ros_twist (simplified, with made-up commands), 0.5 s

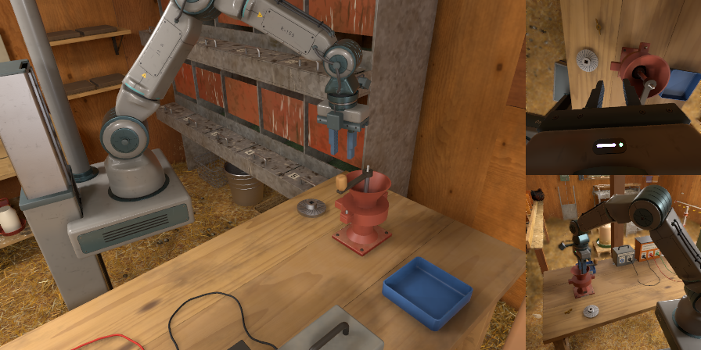R 516 -302 222, 6 1 -100, 40 -92 1, 34. Base. Camera -3 -961 638, 36 79 -50, 89 -45 -6

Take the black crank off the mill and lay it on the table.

twist: {linear: {x: -0.023, y: -0.141, z: 0.054}, angular: {x: 0.02, y: -0.03, z: -0.38}}
gripper: {position: 0.034}
cmd_vel: {linear: {x: 0.000, y: 0.000}, angular: {z: 0.000}}
